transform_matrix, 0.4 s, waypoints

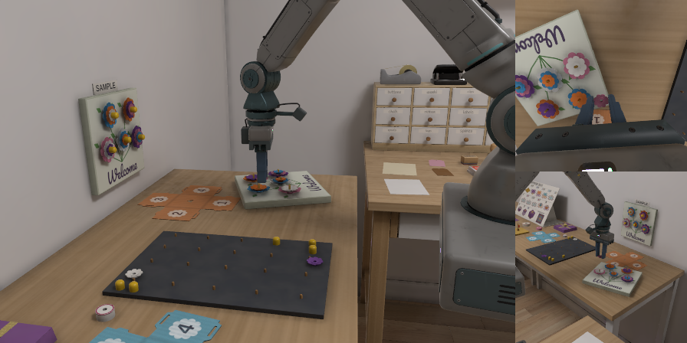R 559 -85 880, 0 0 -100, -29 96 0, 26. Base. Camera 199 814 1175, 37 -89 -28, -93 -38 -2
matrix: -0.957 -0.291 0.002 0.559 -0.291 0.957 -0.002 -0.085 -0.002 -0.003 -1.000 0.880; gripper: 0.026
base: 0.000 0.000 0.000

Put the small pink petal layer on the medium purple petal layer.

matrix: -0.983 -0.185 0.011 0.613 -0.185 0.983 -0.006 -0.176 -0.009 -0.008 -1.000 0.872; gripper: 0.025
